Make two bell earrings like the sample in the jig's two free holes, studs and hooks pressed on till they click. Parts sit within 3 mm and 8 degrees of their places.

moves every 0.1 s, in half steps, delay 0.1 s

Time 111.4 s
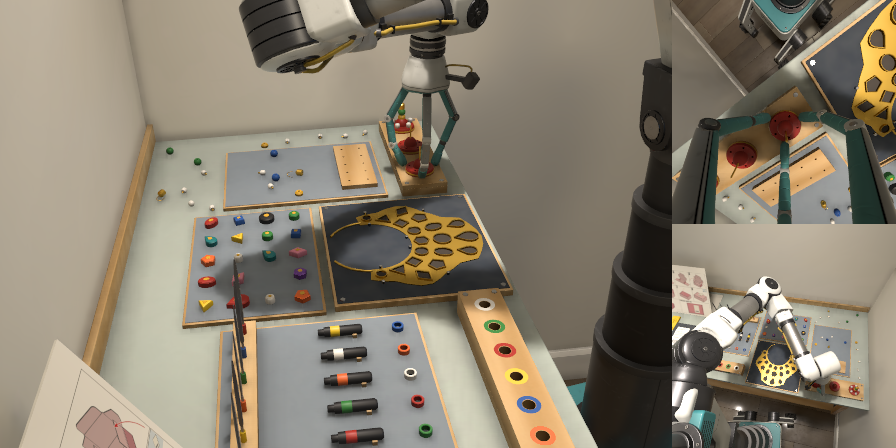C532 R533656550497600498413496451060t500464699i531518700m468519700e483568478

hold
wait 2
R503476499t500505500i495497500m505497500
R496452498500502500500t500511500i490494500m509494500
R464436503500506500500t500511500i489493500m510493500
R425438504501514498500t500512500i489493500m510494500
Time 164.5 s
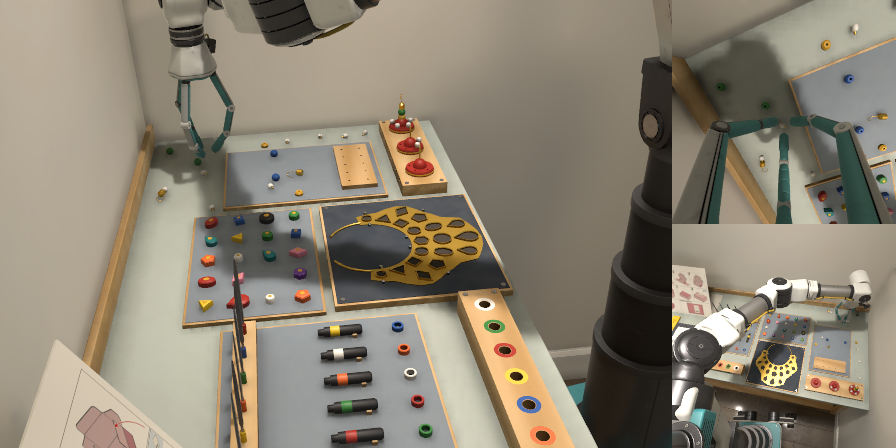C532 R432654567501600500570499428021t500483699i515508699m485509699e486565493

hold
hold
hold
hold
hold
R505494498
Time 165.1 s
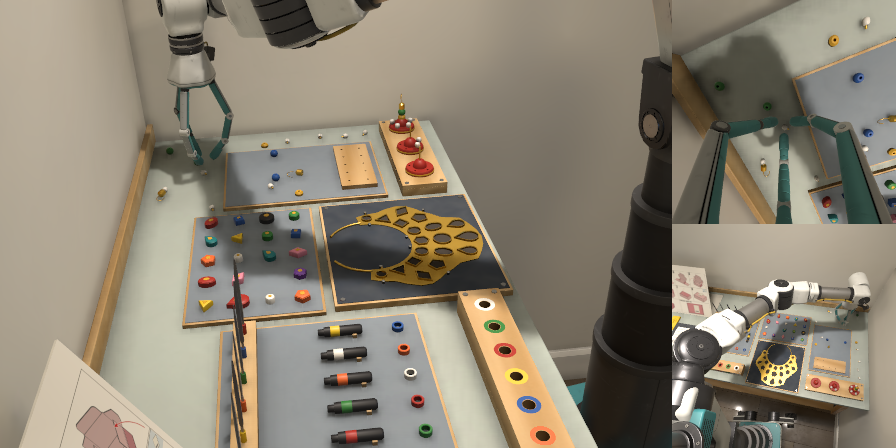C532 R432656567500600500570500428021t500483699i515508699m485509699e486566493

hold
hold
R505496498
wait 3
R500502494
R496510490
R493522486
R493528486
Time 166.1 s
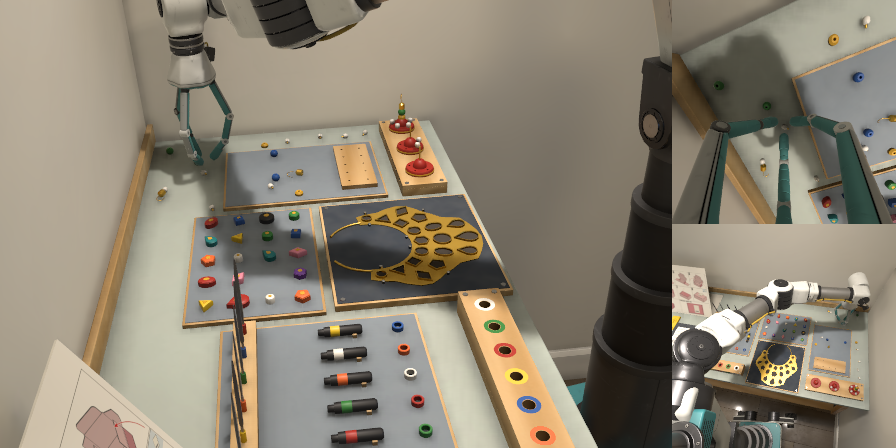C532 R431657566500600500570500429021t500483699i515508699m485509699e486566493

R496528490
R500522494
R502512494
hold
R503498497502500501500
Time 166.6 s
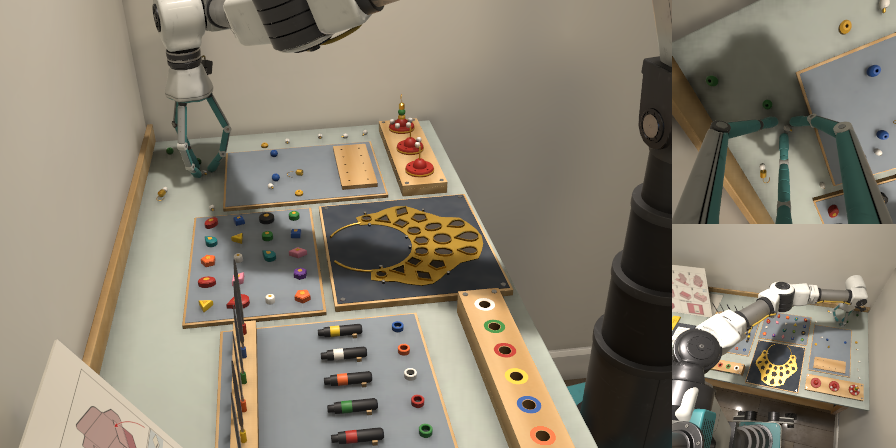C532 R430662565500600499570499428021t500483699i515508699m485509699e487567494

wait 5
R503494497
hold
hold
hold
Rt500502501i498499501m502499501
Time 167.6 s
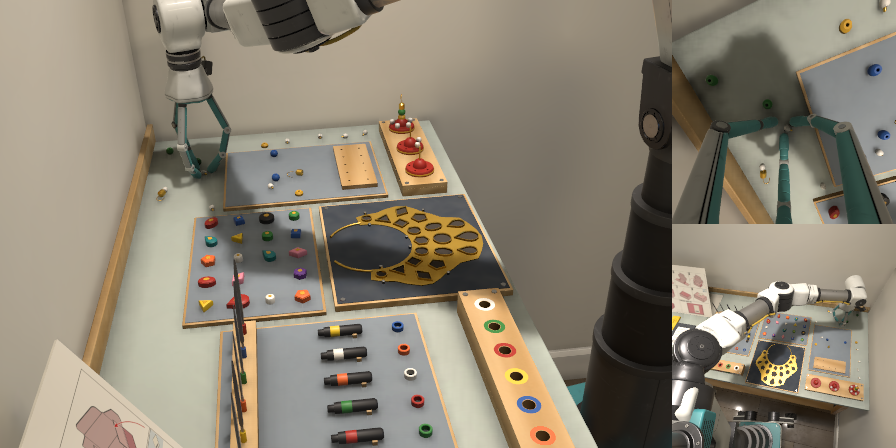C532 R430662565500600500570500428021t500483700i514508700m485508700e486567494

hold
Rt500502501i498499501m502499501
Rt500504500i497498500m503498500
Ri496498500m504498500
Rt500505499i496498499m504498499
Ri497498499m504498499
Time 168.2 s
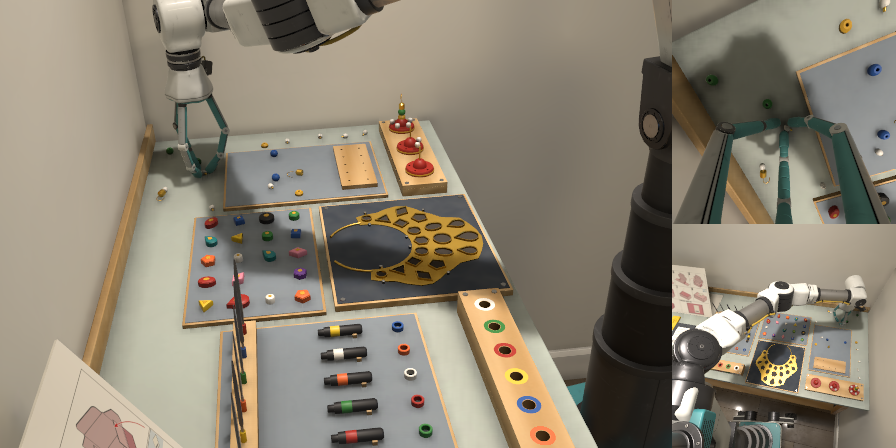C532 R430662565500600500570500428011t500489700i510506700m489506700e486567494

Ri495497499m505497499
Ri495498498m505497498
Ri494498498m506498498
Ri494500498
Ri493501498m507501498
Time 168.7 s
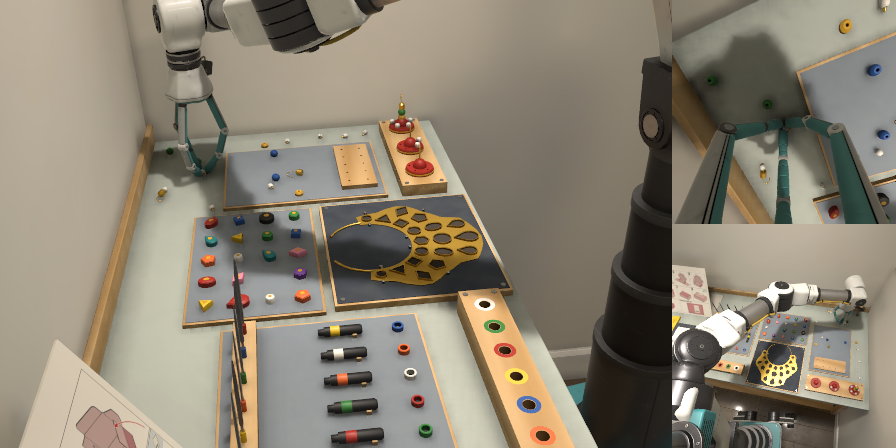C532 R430662565500600500570500428007t500491700i509504700m491504700e486567494

hold
hold
R510474497501504498500
R519454497504510495500
R550444494509522489500
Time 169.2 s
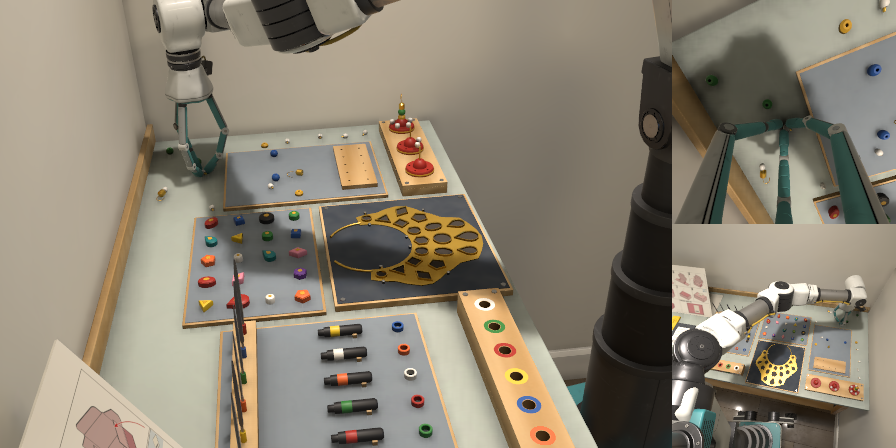C532 R431659565501600501569500427007t500491700i509505700m491505700e486566492

R581452492516534483500e478484428
R606464489522548477500e475476418
R614474490528556473500e478468422
R614482490534560471500
R612488490537562472500e486464440
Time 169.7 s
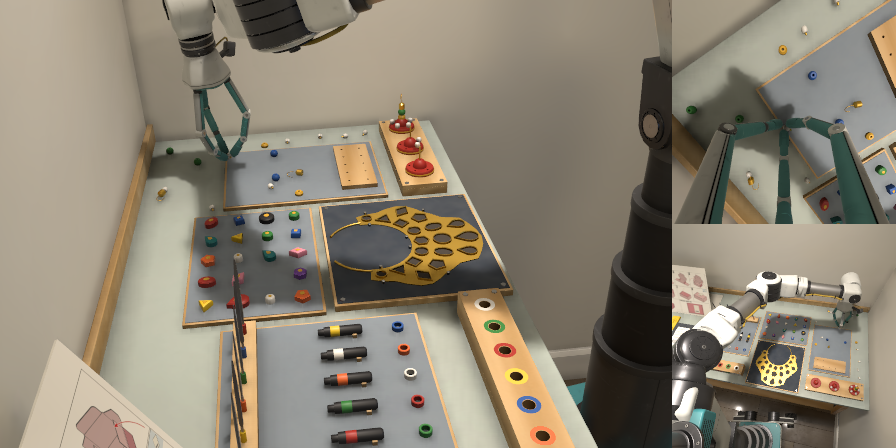C532 R451652565518598513543504410007t500491700i509505700m491505700e480560475

R608492490541562474500e490468444
R603492490545562475500
R601494491550560477500
R599494491554558479500e497484466
R599494491558556480500
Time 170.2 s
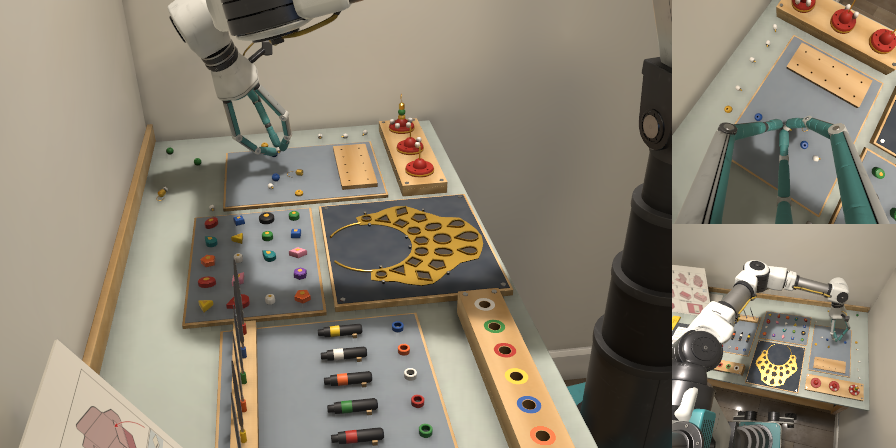C532 R473651564542586529504530405007t500491700i509505700m491505700e479554464

R601494491559554483500
R603496492562552486500
R603496492564548487500e502508490
R604496493567544490500
R608496494568542491500
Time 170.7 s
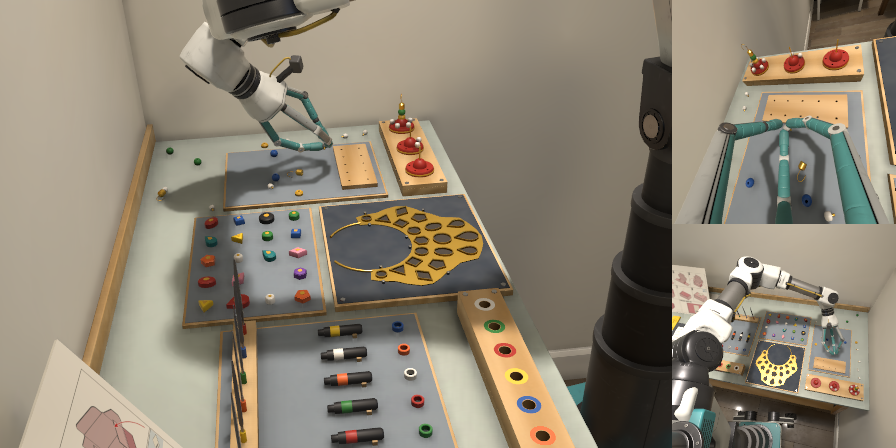C532 R495649564563565543478568430007t500491700i509505700m491505700e479552460

R614498495568538493500
R617498498565532494500
R614502501556526495500e507530505
R603506507546520497500
R583512514533512498500
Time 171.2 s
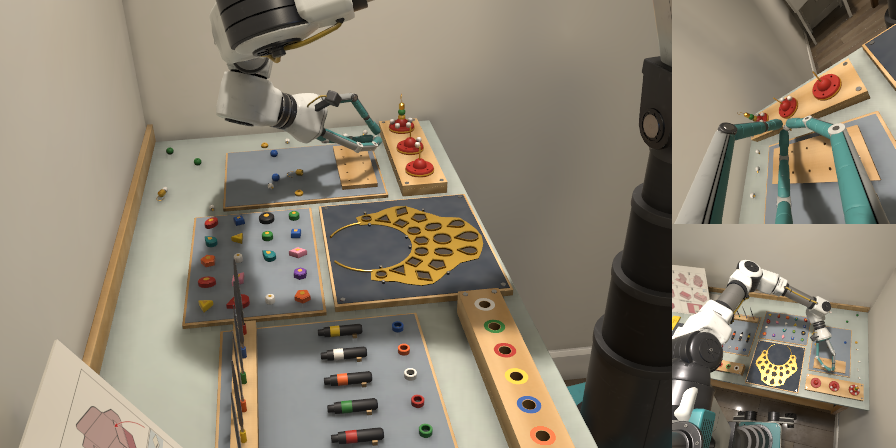C532 R518648564575542551470590470007t500491700i509505700m491505700e480558459

R563516519520508499500
R540512514511504500500
hold
hold
hold
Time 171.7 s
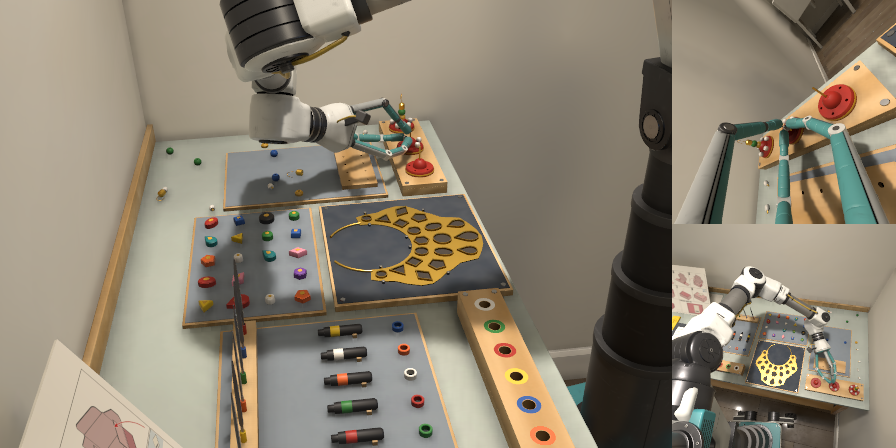C532 R526650567577537552469593480007t500491700i509505700m491505700e481562462

hold
hold
hold
R501500498
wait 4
R503500499
R504502500
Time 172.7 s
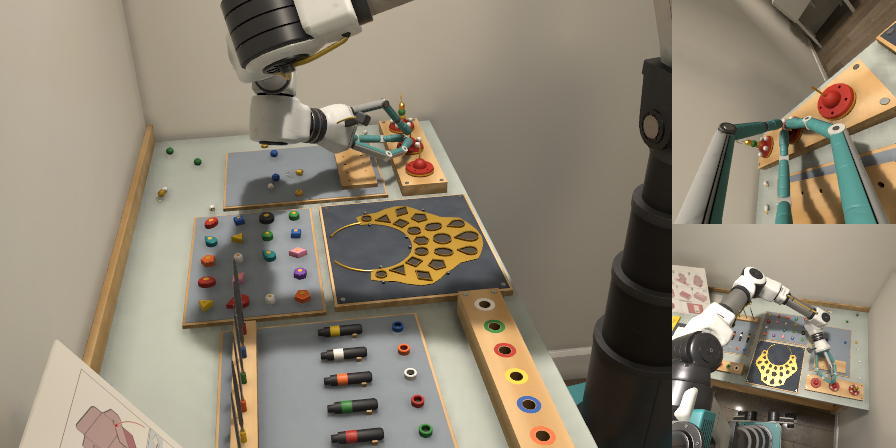C532 R526651567577537552469593480007t500491700i509505700m491505700e481562462

R504504500
R504506500
R504508500
R504508500
R504508500
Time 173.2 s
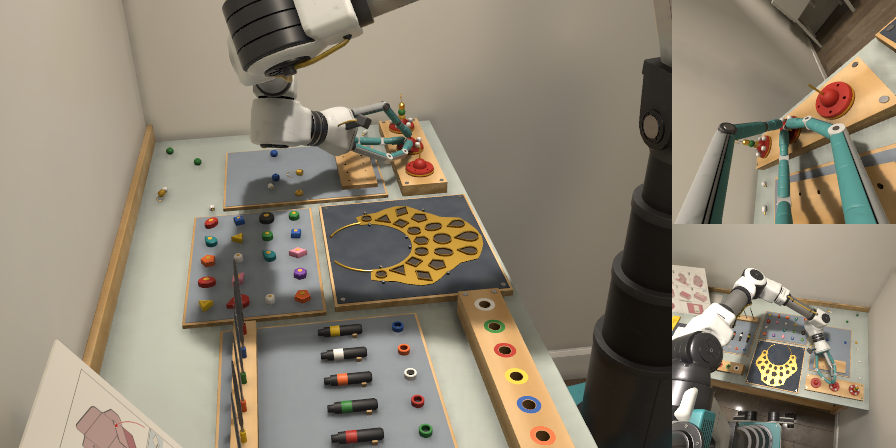C532 R527653567577537552469593480007t500491700i509505700m491505700e481564462

R503506499
R503506499
hold
R504502500
hold
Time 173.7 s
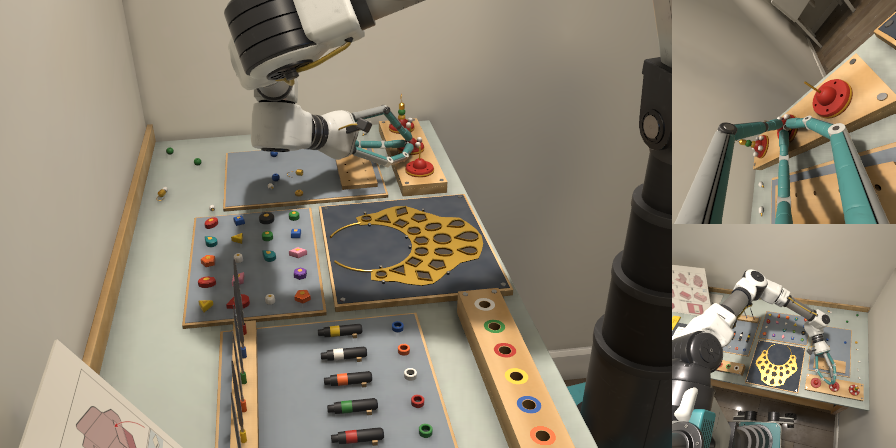C532 R527654567577537552469593480007t500491700i509505700m491505700e482565463

R503500499
hold
hold
Ri497500499m503500499
Ri500501500m500501500
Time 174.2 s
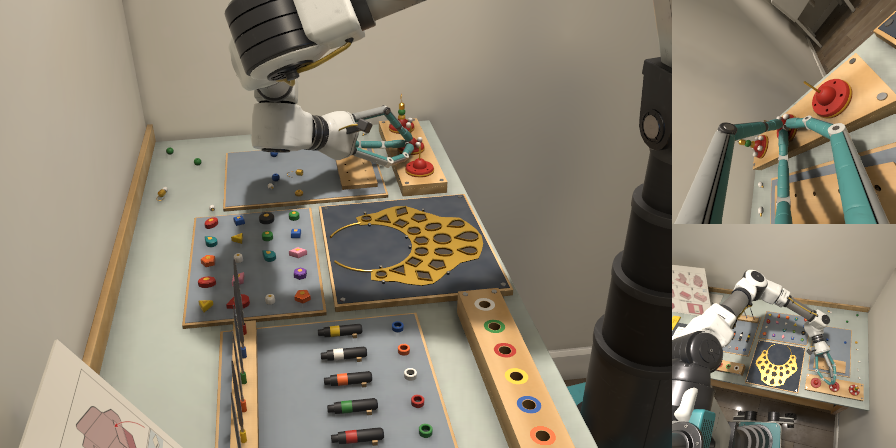C532 R527654567577537552469593480007t500491700i509505700m491504700e482565463

Rt500499500i501501500m499501500
R501494498t500498500i501501500m498502500
R497490497t500497500i501501500m498502500
R494488493t500497500i502502500m497503500
R487486488t500494500i504503500m495504500
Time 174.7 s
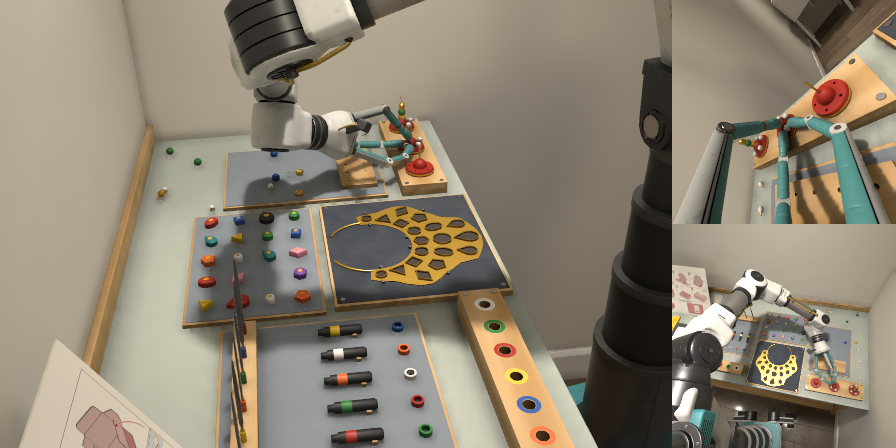C532 R526653567577537552469593479014t500487700i512507700m488506699e481564463

R483486484m496503500
R484488487m498502500
hold
hold
hold
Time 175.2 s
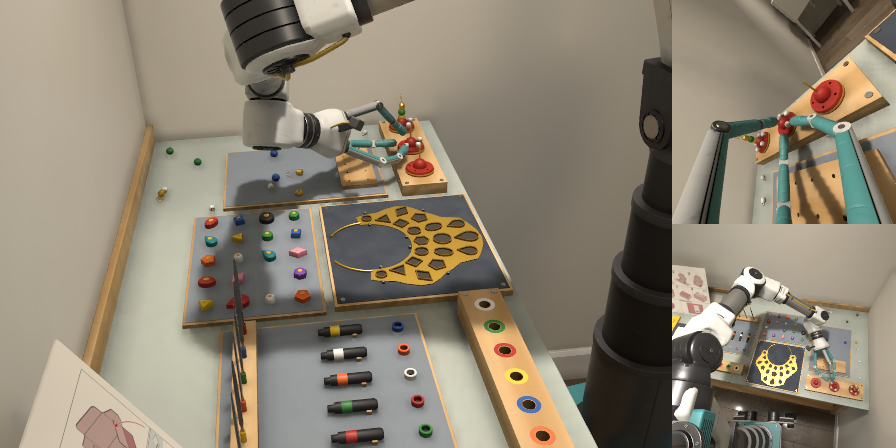C532 R523652565577537552469593479022t500483700i515509700m485509699e481562461

hold
R489488491493498501500
R474478483486494503500
R453470477472488506500
R440470473458484507500
R430474476445478508500
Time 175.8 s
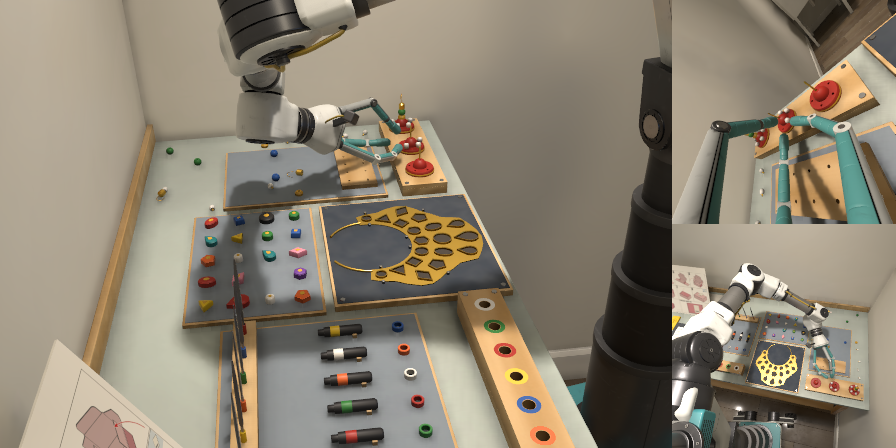C532 R517649562574545550469589466022t500483700i515509700m485509699e479555458

R429478478437472511500
R430480480435466512500
R434482482436462515500
R438484483437458517500
R440486484439456518500
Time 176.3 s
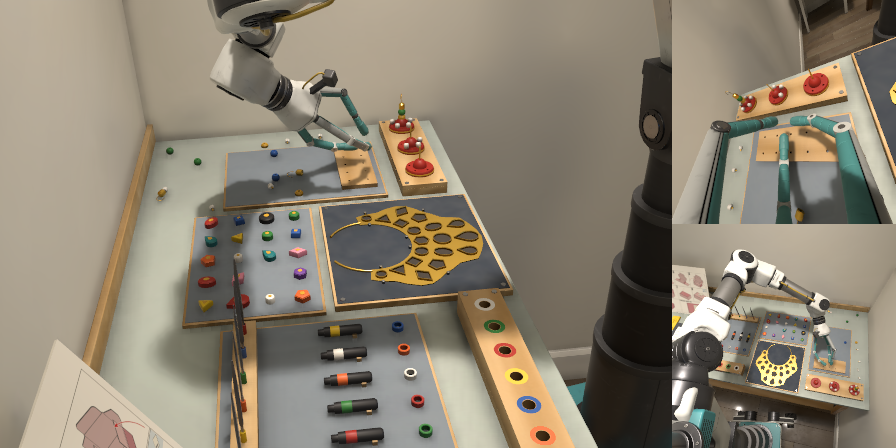C532 R503647558561568541474565429022t500483700i515509700m485509699e478544454

R441486485442452521500
R441488485443448522500
R441490485446446526500
R441490487450444527500
R439492486454444529500
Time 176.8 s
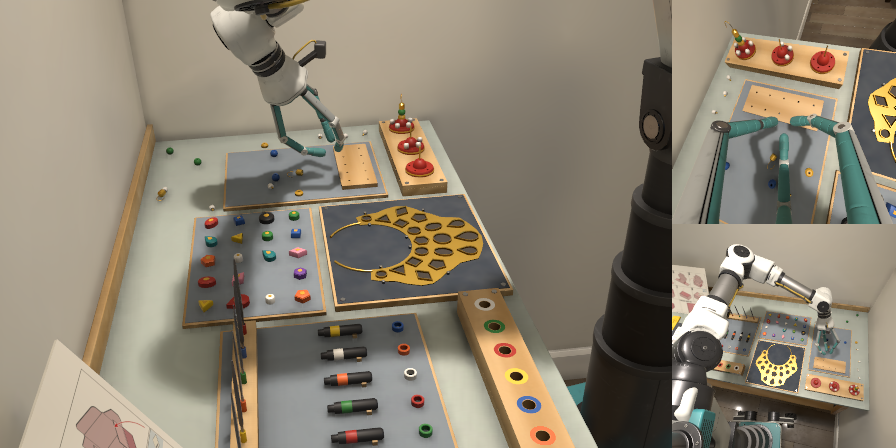C532 R487647553535591523499525403022t500483700i515509700m485509699e478542454

R437492485457442530500
R433496484461442532500
R431500483466444531500
R437508485473452530500
R445518486479460526500
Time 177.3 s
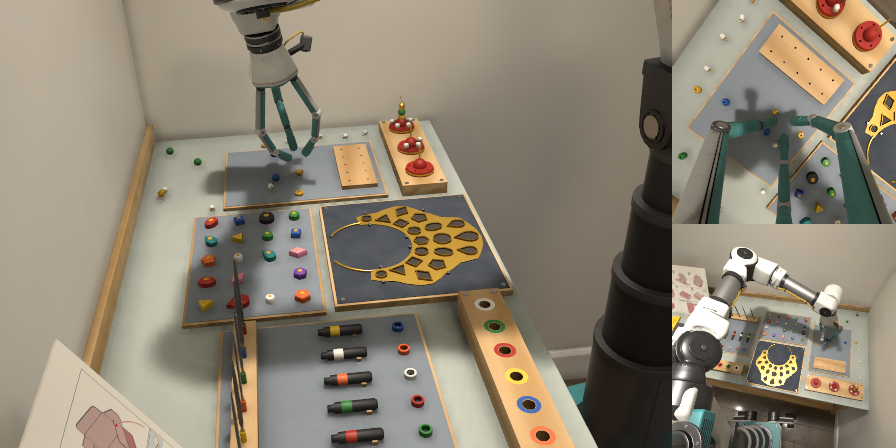C532 R472648549509599506534502406022t500483700i515509700m485509699e478545458

R463528489485474520500
R481534492491484511500
R495528496
hold
hold
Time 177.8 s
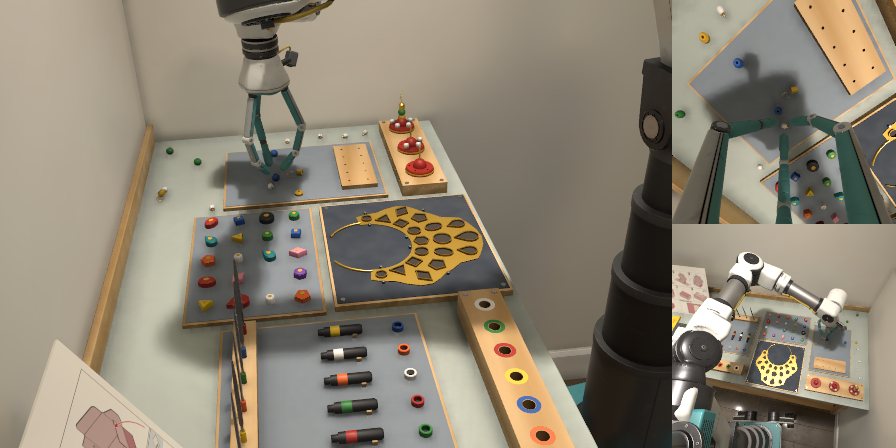C532 R466653547501600500546499411022t500483700i515509700m485509699e478549462

hold
hold
R497504497501494503500
R492510493501490503500
R489520491502486501500
R489526491500486500500
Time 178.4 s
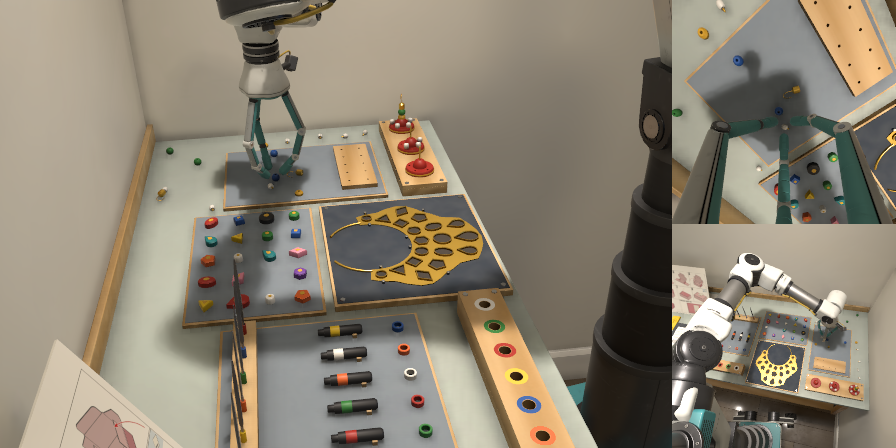C532 R465655547500600500549500413022t500483700i515509700m485509699e478549461

R492528493
R498524495
hold
hold
R503500499
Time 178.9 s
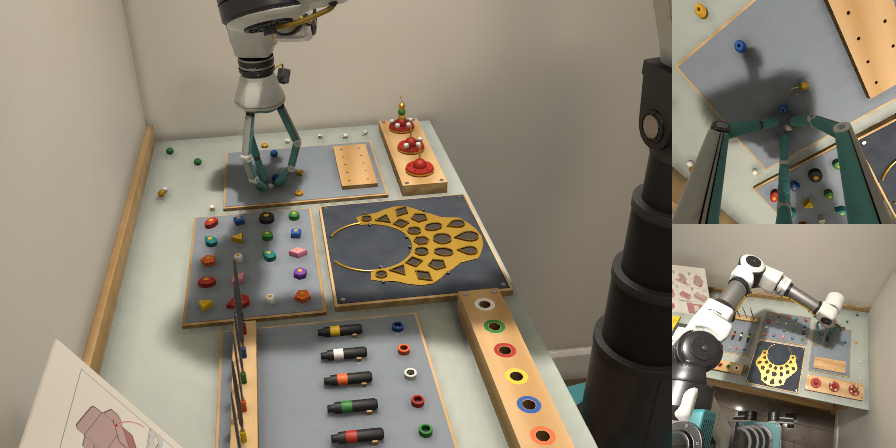C532 R464660546500600500553500415022t500483700i515509700m485509699e478551462

Ri500500499
hold
hold
Rt500502501i498499501m502499501
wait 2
Rt500502501i497498500m502498501
Rt500503501i497498500
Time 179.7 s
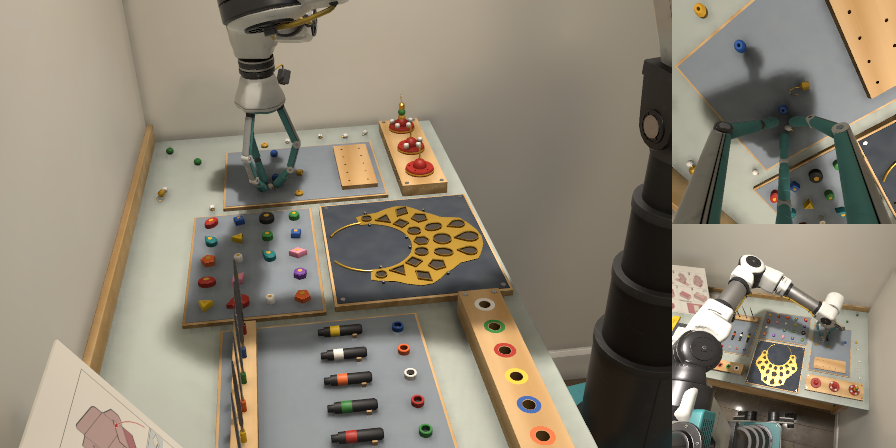C532 R463660546500600500553500415018t500485701i512507700m486508701e478551462

Rt500504500i497498500m503497500
Rt500506498i496498499m504496498
Rt500507498m505496498
Rt500506498m506497498
Rt500501500i496498500m506499499
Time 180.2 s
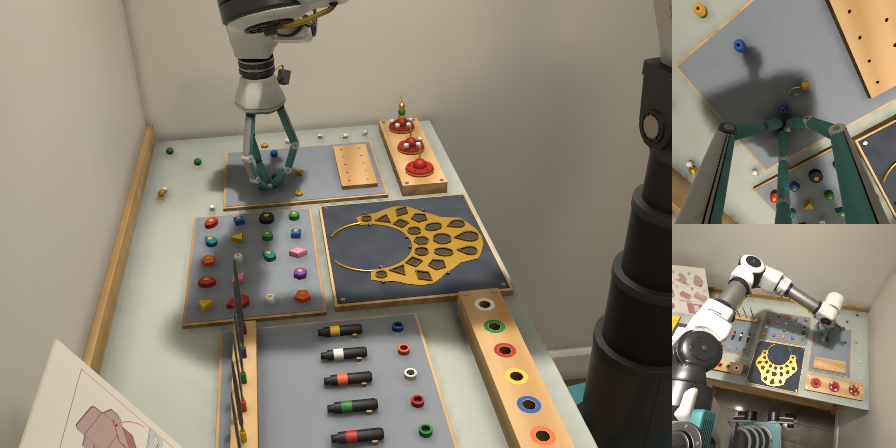C532 R464660546500600500553500415006t500493699i509505700m490504700e478551462

Rm507501499
Rt500498501
Ri498499499
Rt500499500
R504492500500502500500
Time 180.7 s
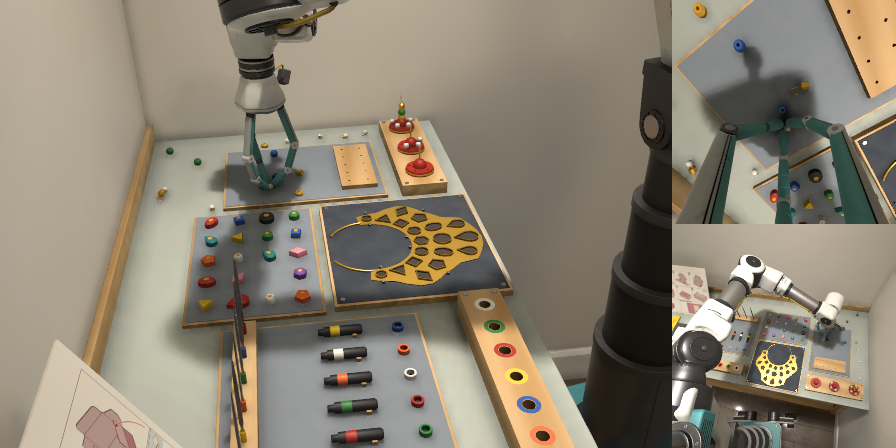C532 R463660546500600500553500415007t500492700i510505700m491505700e478551462

R506472502501506498500i497500499m506499498
R514456508501516492500
R532450517501534481500
R551458527501552470500i496499499
R564470535504566463500m504500499e503526540
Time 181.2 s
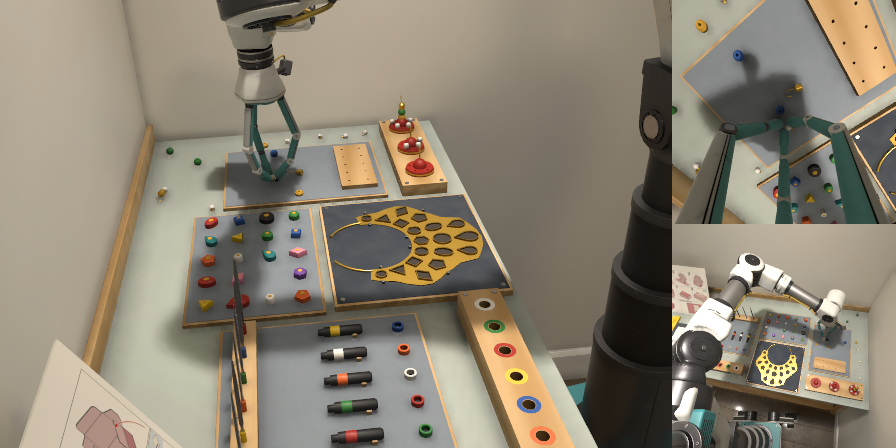C532 R467654547506600500543497410007t500492700i511505700m492505700e478549463

R568478541508574460500
R567486538514578456500
R563490536519580454500
R559492535523580453500
R558494532528578453500
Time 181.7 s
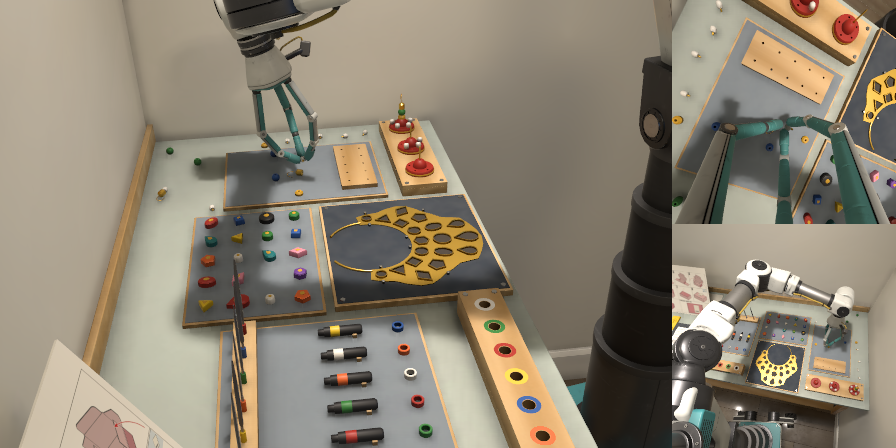C532 R481651555534594497491500400007t500492700i511505700m492505700e479556473

R558496532532574453500
R558496532539572451500
R556496532544570451500
R558498532548568451500
R558498532551564449500e540556577
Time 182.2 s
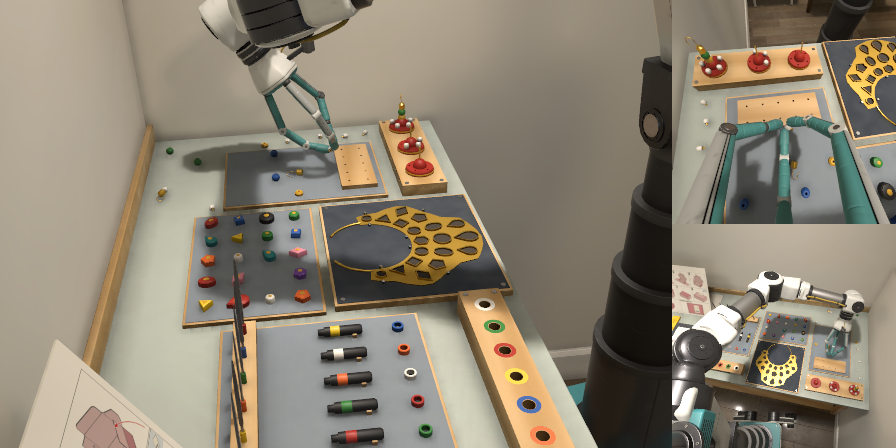C532 R494649562561579493448533421007t500492700i511505700m492505700e483564486

R563500532555560449500e542552582
R565500531557554450500e545544585
R567500532559550451500e552538590
R571500533561544451500e556532594
R576504531559538455500e557532593
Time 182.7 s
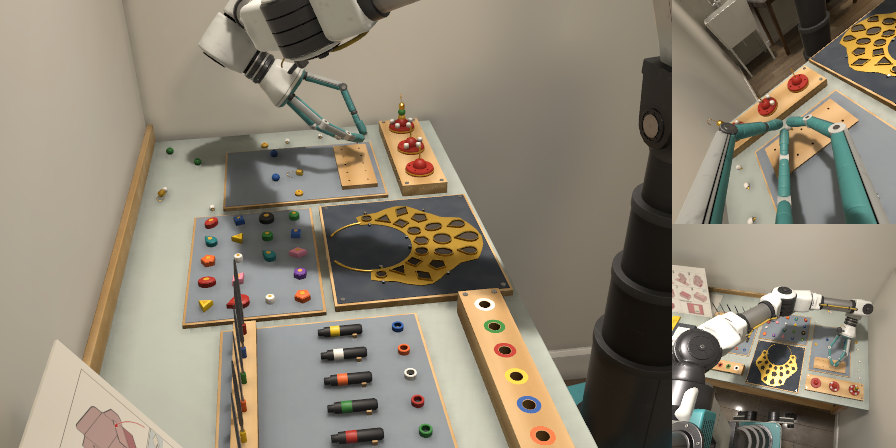C532 R508648569582556491445576466007t500492700i511505700m492505700e492573502

R574506526553532461500
R570510518543524470500
R562512508530514480500e531518536
R549512501518508488500e517512511
R530508495
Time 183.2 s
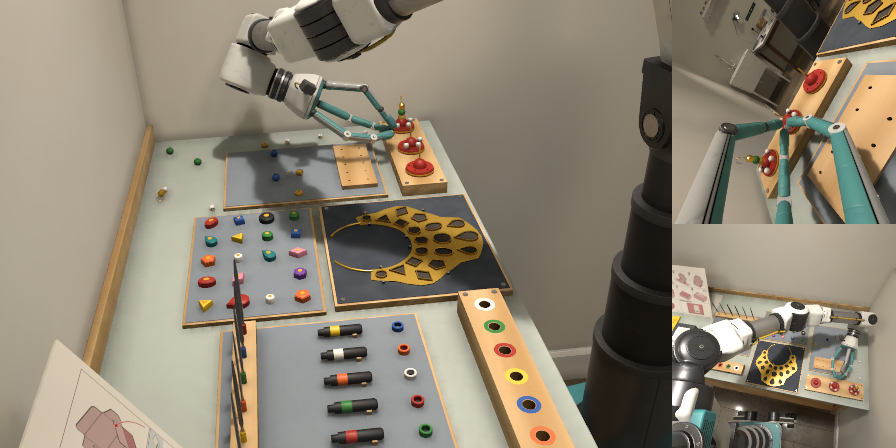C532 R522650573592538489462592502007t500492700i511505700m492505700e500578512

hold
hold
hold
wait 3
R504496495
hold
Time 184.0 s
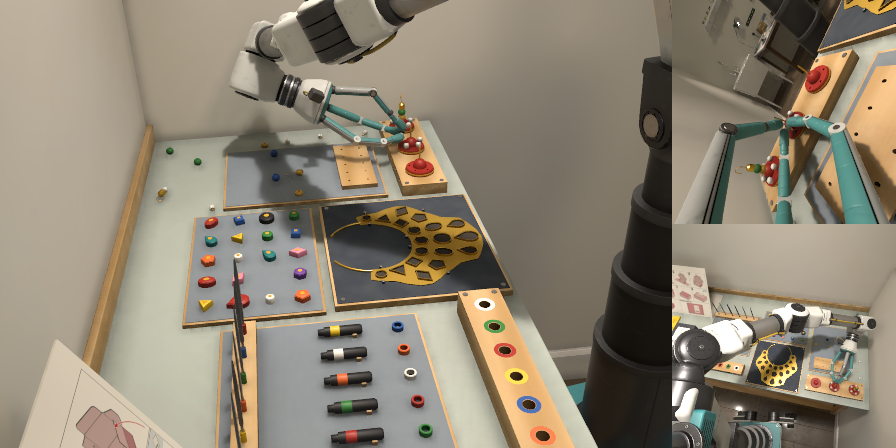C532 R524651573592537489463593504007t500492700i511505700m492505700e500578512

hold
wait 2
R505498498
R506502500
R506506500
R506506500
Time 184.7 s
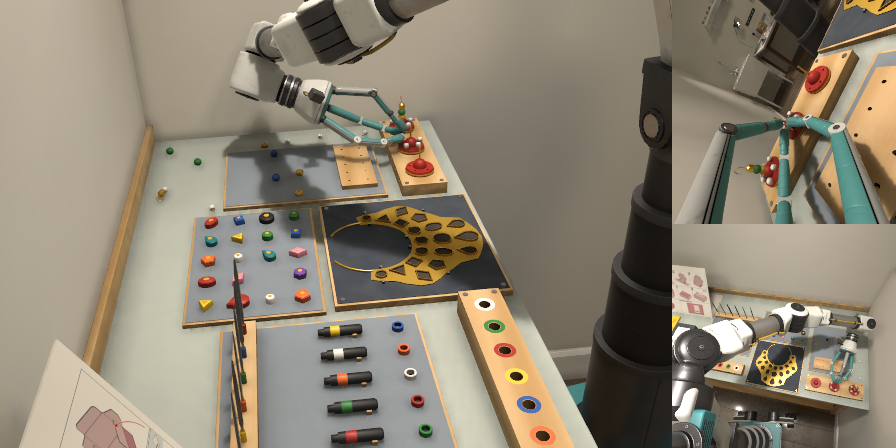C532 R525651573592537489463593504007t500492700i511505700m492505700e500579512

R505506498
R506504496
R506502496
R508500497
R505500498
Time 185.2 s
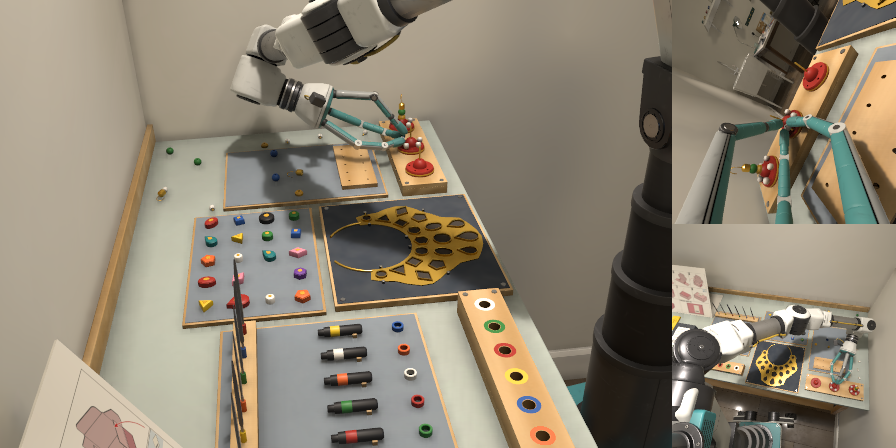C532 R525653573592537489464593504007t500492700i511505700m492505700e501579513

R505500498
hold
hold
hold
hold
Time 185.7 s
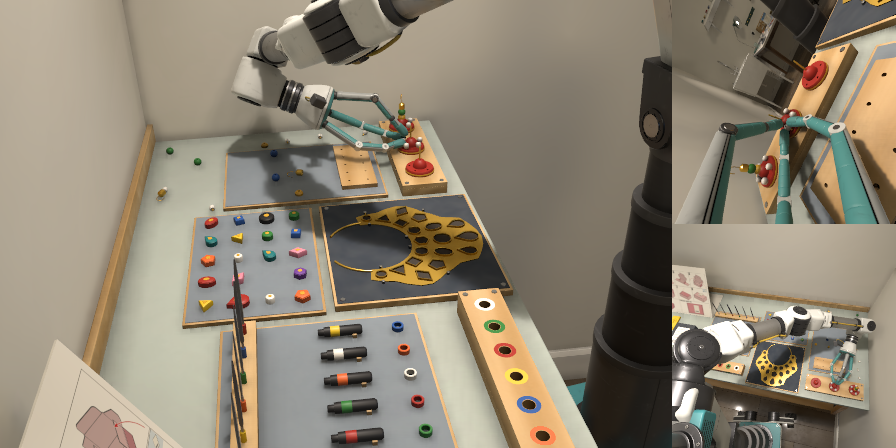C532 R525653573592537489463593504007t500492700i511505700m492505700e502579514

R503496497i499500500m501500500
R503494497i501500500m499500500
R502492496t500499500i501501500m499501500
R499488497t500497500i501501500m499501500
R493486497t500497500i502501500m498502500
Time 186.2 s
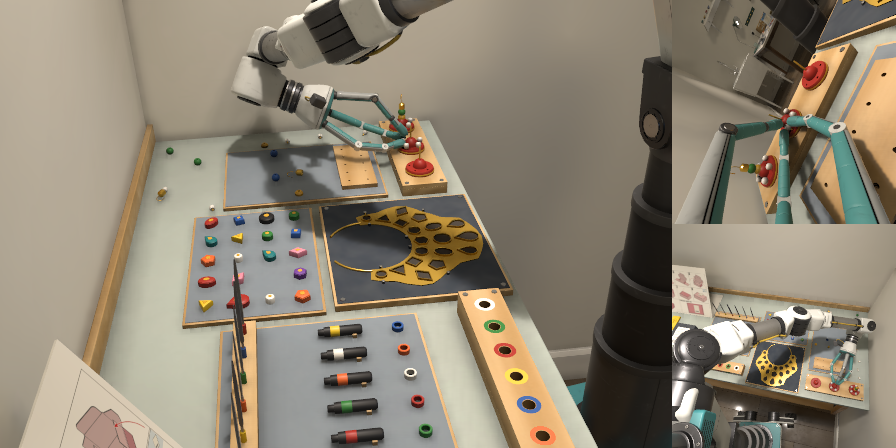C532 R525653574592537489463593504010t500491700i512505701m491506700e502579514

R485486500t500495500i504502500m496502500
R478486500t500494500i503503499m495503499
Ri501502499
Rm498501500
R502492494
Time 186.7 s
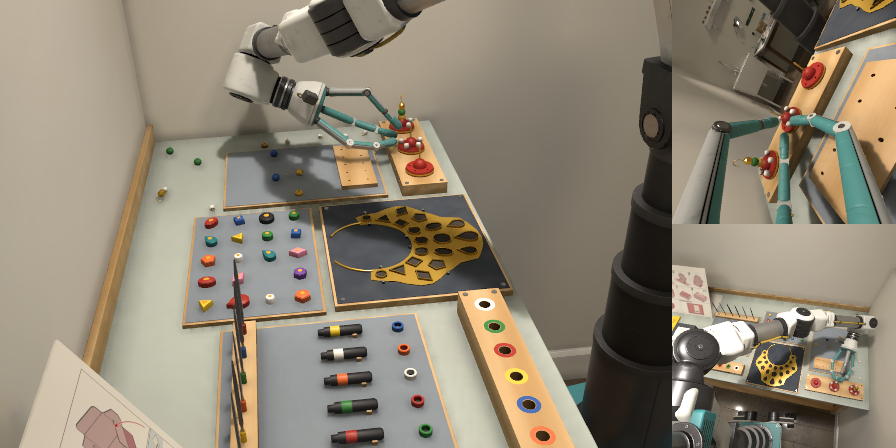C532 R521652574592537489464593504022t500483700i516508700m486509699e505578519

hold
hold
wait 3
R509494495
hold
R507494492
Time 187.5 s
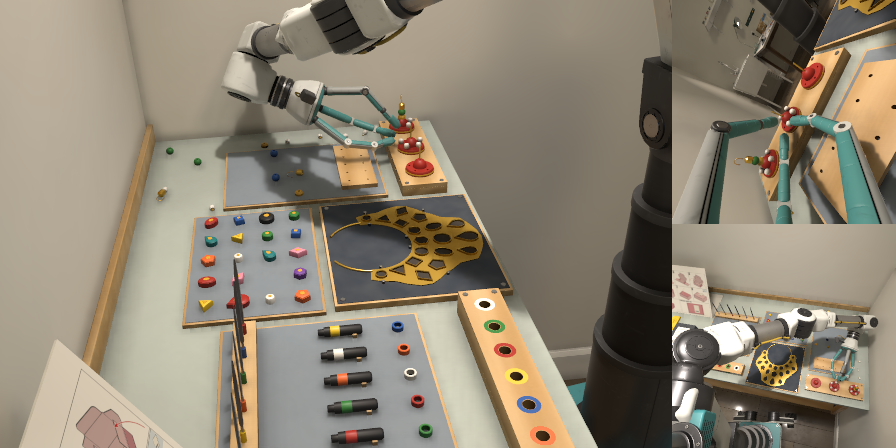C532 R521651574592537489463593504022t500483700i515508700m485509700e504578519

hold
hold
hold
hold
R499486497501500507500t500495500i504503500m495502500
R496478498505500515500t500489500i509506500m491505500
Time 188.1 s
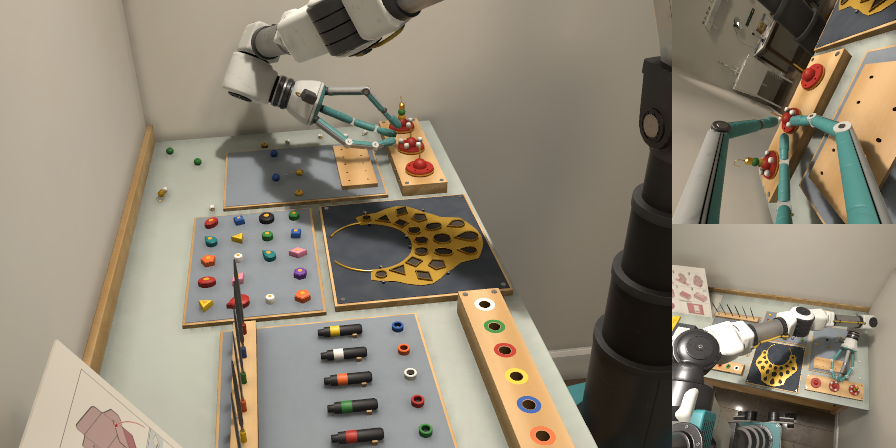C532 R521651574592537489463593504025t500481700i516509700m484510700e503578517

R502474496508502527500t500485500i513508500m487507500
R512474492512504535500t500486500i513508500m487507500
R523476490514504545500i508505500
R530478491516506552500
R533480492516508556500
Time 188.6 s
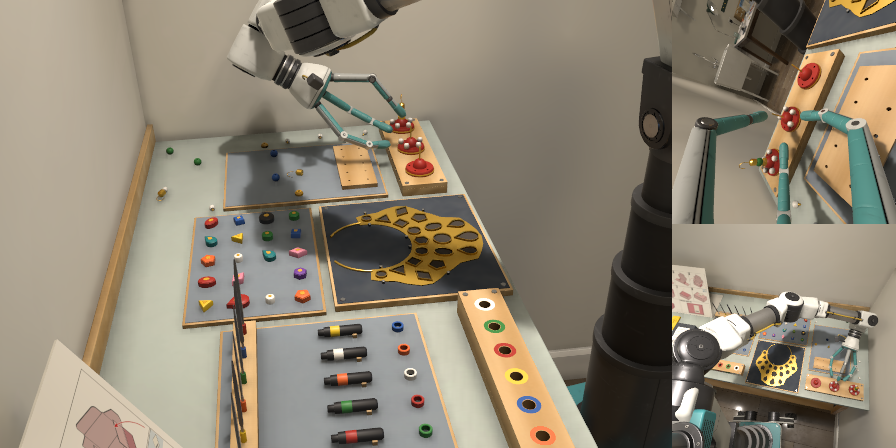C532 R521649573579560490441580512061t500463700i532519700m468518700e489569498

R535480493516508556500e464456435
R535482493515510558500e476474443
R535482493515510558500e483482456
R535482493514512560500e491496468
R535484495514512560500e497504481
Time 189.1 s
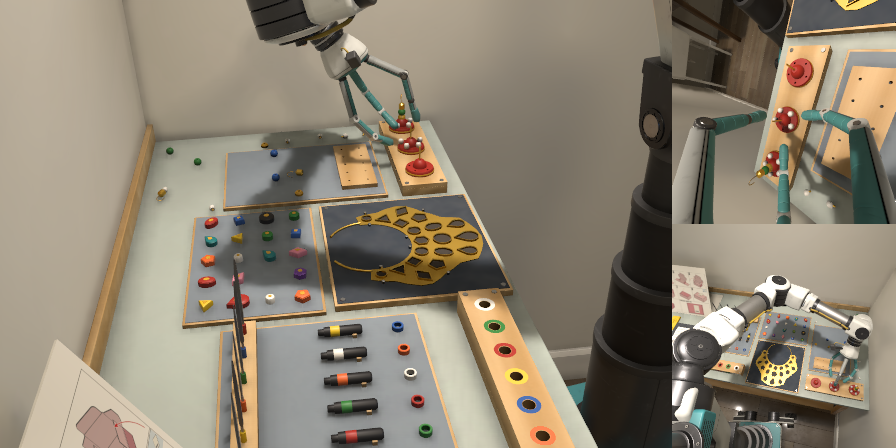C532 R526647572548588494415548524061t500463700i532519700m468518700e483563487

R535486495513512559500e502510496
R535488495511512557500e506512511
R535492495511510552500
R532496496509510547500
R525506497505508535500
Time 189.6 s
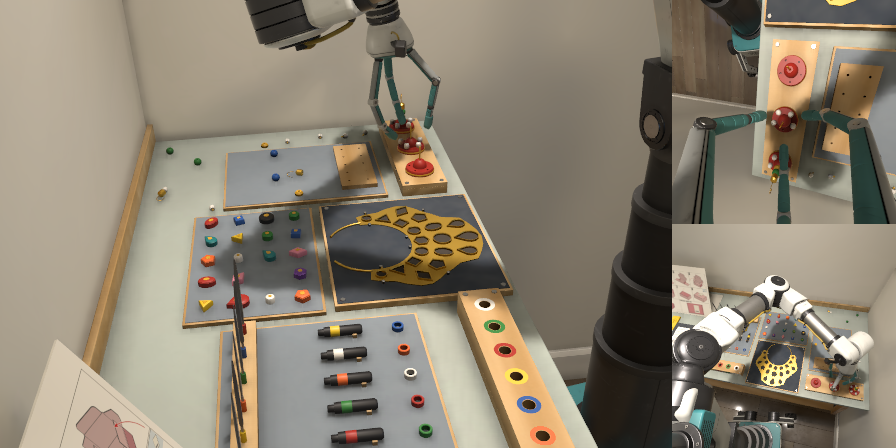C532 R529646571511599499406510533061t500463700i532519700m468518700e484565489

R516516498504504523500
R507518499502502512500
hold
hold
hold
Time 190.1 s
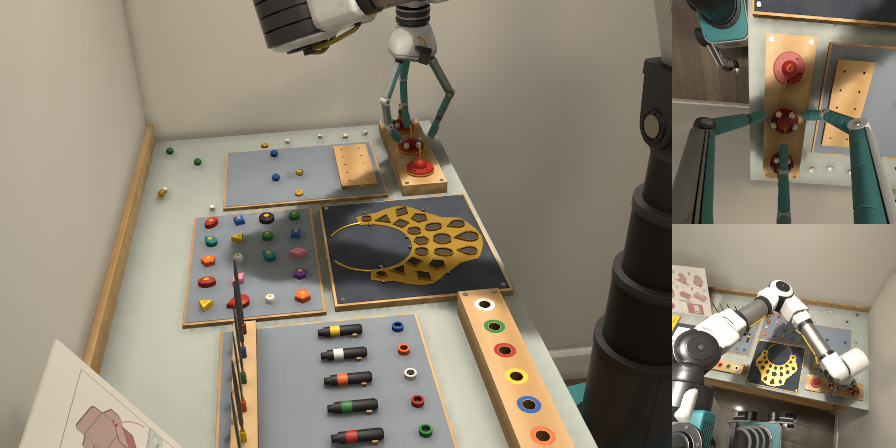C532 R531649571500600500406500535061t500463700i532519700m468518700e486568492

hold
hold
hold
R500500500
R497502501
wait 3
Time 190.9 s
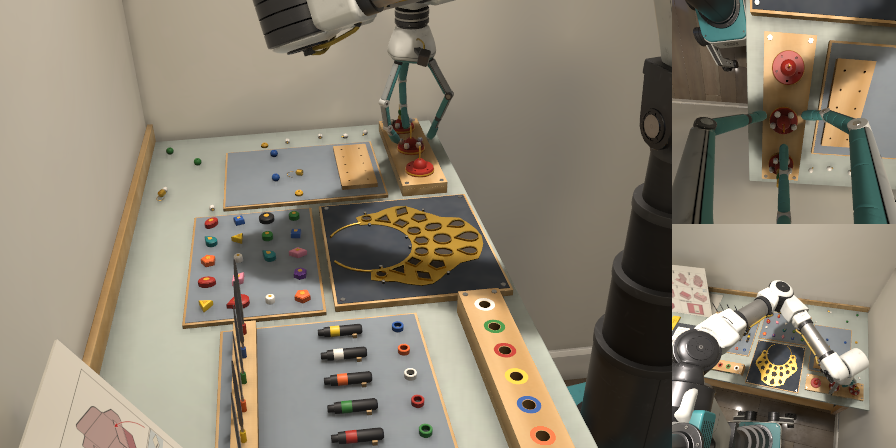C532 R530650572501600500406501535061t500463700i532519700m468518700e486568492

R502506501
R502514501
R502524501
R502528501499500502500
R504526502
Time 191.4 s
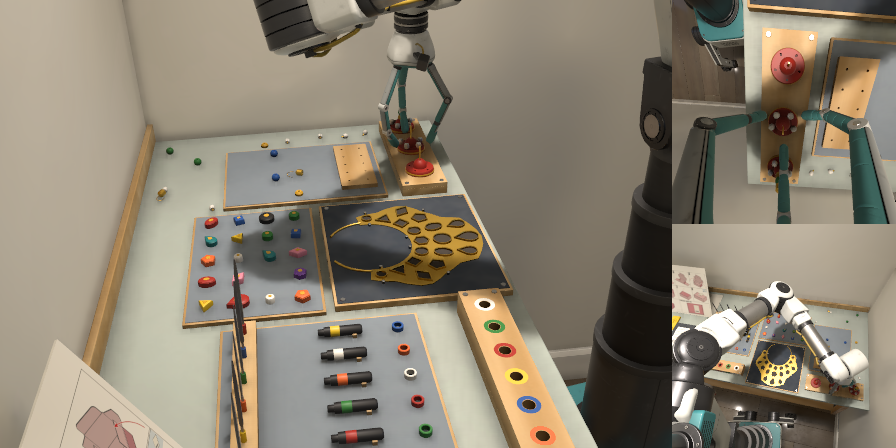C532 R530654572500600500406500535061t500463700i532519700m468518700e487569492

R504520502
hold
hold
hold
hold
Rt500505500i495497500m505497500
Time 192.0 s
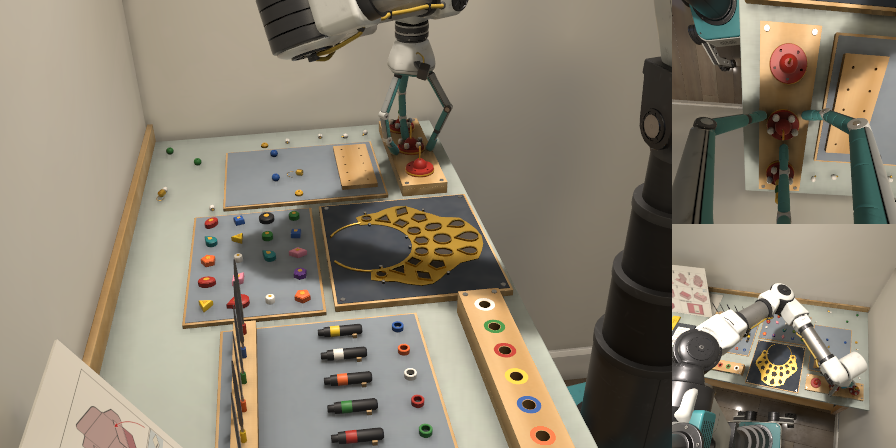C532 R530656572500600500406500535061t500463700i532519700m468518700e487570493

hold
Rt500505500i495497500m505497500
Rt500506500i495497500m505497500
Rt500506500i495497500m505497500
Rt500501500i499499500m505497500
